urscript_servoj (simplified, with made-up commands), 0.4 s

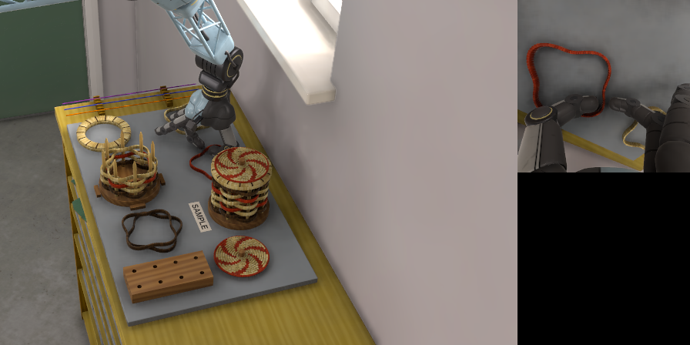R joints -1 86 22 66 -31 35 -91, 796 203 19, -5 8 -100, -51 85 9, 16, tips 0 -21 157, 30 122 159, 0 18 160, -30 125 157. Torso joints 860. Base. Camera 119 -1235 1315, 38 66 -65, 89 -45 7
servoj([-0.0198, 1.5050, 0.3809, 1.1490, -0.5384, 0.6104, -1.5939])
rq_move(229)
set_thumb([0.000, -0.021, 0.157])
set_index([0.030, 0.122, 0.159])
set_middle([0.000, 0.018, 0.160])
set_ring([-0.030, 0.125, 0.157])
set_torso([0.860])
set_base([0.000, 0.000, 0.0000])

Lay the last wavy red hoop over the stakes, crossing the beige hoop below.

servoj([-0.0193, 1.5075, 0.3825, 1.1469, -0.5379, 0.6107, -1.5960])
rq_move(240)
set_thumb([0.000, -0.016, 0.158])
set_index([0.030, 0.126, 0.156])
set_middle([0.000, 0.014, 0.160])
set_base([0.000, 0.000, 0.0001])
